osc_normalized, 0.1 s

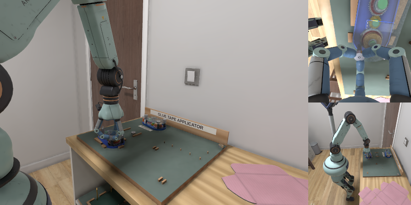R 353 119 57, 0 -1 -100, 90 -44 0, 16, tips 0 -16 132, 14 6 131, -13 9 132. Base. Camera 15 -418 357, 72 66 -23, 68 -73 4

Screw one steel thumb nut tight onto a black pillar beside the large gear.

[0.000, 0.000, 0.000, 0.006, 0.000, -0.316, 0.99, 0.000, 0.000, 0.000, 0.000, 0.000, 0.000, -0.004, -0.009, 0.000, 0.000, 0.000, 0.000]
